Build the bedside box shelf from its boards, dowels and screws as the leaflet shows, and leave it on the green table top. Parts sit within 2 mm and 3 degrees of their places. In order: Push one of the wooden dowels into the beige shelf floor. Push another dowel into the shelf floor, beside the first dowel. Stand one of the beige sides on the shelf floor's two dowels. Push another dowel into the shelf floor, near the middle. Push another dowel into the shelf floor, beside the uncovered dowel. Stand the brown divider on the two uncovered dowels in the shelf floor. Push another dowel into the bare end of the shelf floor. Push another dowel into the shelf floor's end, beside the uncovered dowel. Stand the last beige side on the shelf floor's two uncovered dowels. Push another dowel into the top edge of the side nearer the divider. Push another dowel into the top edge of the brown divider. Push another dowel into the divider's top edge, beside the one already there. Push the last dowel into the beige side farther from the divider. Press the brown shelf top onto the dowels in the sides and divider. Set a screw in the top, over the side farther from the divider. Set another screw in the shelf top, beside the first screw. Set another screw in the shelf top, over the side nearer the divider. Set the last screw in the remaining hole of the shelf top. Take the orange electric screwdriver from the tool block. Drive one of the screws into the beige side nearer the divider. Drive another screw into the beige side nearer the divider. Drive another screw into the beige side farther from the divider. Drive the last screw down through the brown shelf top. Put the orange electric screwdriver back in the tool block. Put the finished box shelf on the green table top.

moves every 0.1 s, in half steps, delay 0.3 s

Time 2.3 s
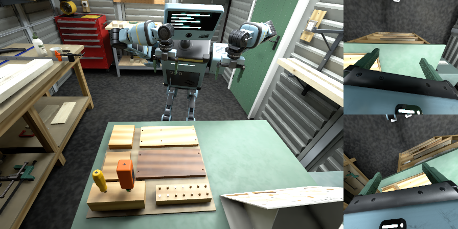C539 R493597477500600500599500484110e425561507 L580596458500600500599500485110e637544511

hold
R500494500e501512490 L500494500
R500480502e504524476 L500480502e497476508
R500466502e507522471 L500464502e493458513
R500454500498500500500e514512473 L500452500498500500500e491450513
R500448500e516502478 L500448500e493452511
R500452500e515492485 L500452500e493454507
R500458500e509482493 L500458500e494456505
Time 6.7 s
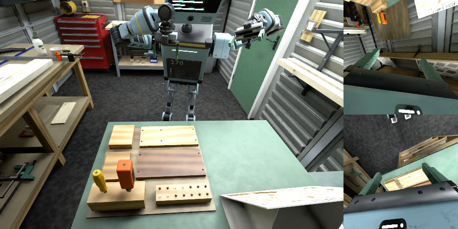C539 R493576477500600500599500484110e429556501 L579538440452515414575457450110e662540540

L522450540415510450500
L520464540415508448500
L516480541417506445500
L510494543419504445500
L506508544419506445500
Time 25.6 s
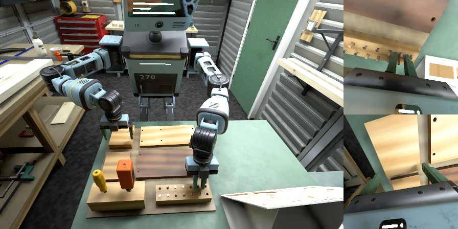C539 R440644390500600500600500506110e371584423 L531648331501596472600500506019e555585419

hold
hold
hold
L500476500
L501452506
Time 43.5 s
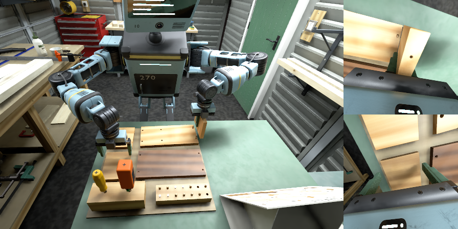C539 R441648369500600500600500508110e382588417 L541639410500600499600500510018e606568450

L498516500
R502500500 L500516500
L500518500
L500526500
L500532500
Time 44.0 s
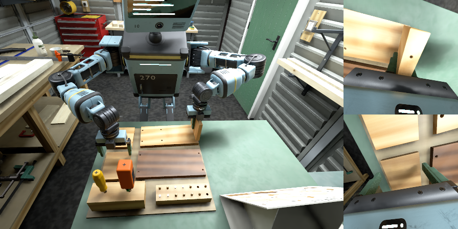C539 R441648369500600500600500507110e382588417 L536643409500600499600500510018e602569445

L500540500
L500542500
L500544500500500500513
L500546500
L500548500
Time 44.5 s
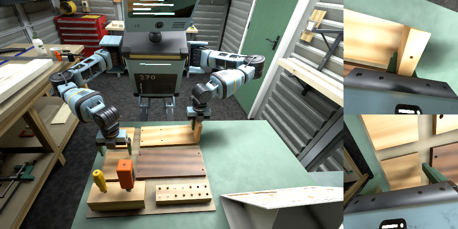C539 R441648369500600500600500508110e382588417 L536645409500600498599500510017e602570445

L502548500
L504548500
hold
hold
L506546495494498499500e498512496
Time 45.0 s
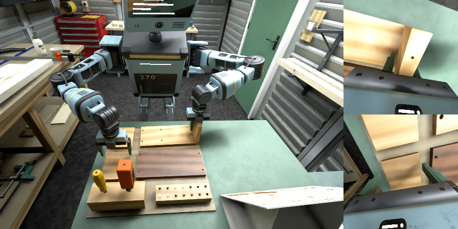C539 R441648369500600500600500508110e382588417 L536646409499600499600501510030e602571445

L505546491490498497500
L505546491488500497500
L505546493490500499500
L506548499500498498500
L505548508510498499500
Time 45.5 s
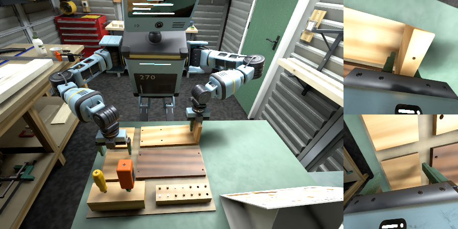C539 R441648369500600500600500507110e382588417 L536646409500600495600501510030e602570445

L505548512516500501500
L503546512514500499500
L505546508504498498500
L504546500494500499500
L506544495490500497500
